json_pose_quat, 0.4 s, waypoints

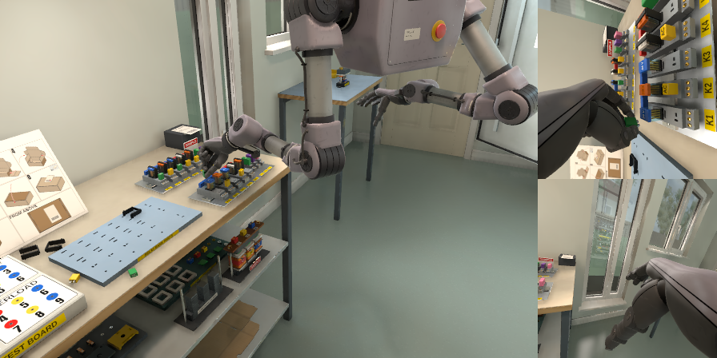R 316 -240 211, 45 38 -81, 89 -17 42, 96, tips 15 -12 123, 26 105 124, 5 106 125, -16 106 122, -40 102 103. L 390 392 102, 6 66 -75, -99 13 4, 2, tips 19 -31 121, 21 -59 126, 5 -38 107, -11 -40 66, -27 -38 59. Base. Camera -757 800 655, 78 -44 -44, -50 -86 -3
{"right": {"position": [0.316, -0.240, 0.211], "rotation": [0.011, 0.698, 0.645, 0.310], "gripper": 0.096, "thumb": [0.015, -0.012, 0.123], "index": [0.026, 0.105, 0.124], "middle": [0.005, 0.106, 0.125], "ring": [-0.016, 0.106, 0.122], "little": [-0.040, 0.102, 0.103]}, "left": {"position": [0.390, 0.392, 0.102], "rotation": [0.254, -0.613, 0.706, 0.247], "gripper": 0.002, "thumb": [0.019, -0.031, 0.121], "index": [0.021, -0.059, 0.126], "middle": [0.005, -0.038, 0.107], "ring": [-0.011, -0.040, 0.066], "little": [-0.027, -0.038, 0.059]}, "base": [0.000, 0.000, 0.000]}

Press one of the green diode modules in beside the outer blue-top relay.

{"right": {"position": [0.316, -0.239, 0.211]}, "left": {"position": [0.373, 0.482, 0.081], "rotation": [0.382, -0.688, 0.577, 0.218], "gripper": 0.000, "thumb": [0.019, -0.040, 0.119], "index": [0.020, -0.041, 0.118], "middle": [0.005, -0.049, 0.116], "ring": [-0.012, -0.040, 0.065]}}
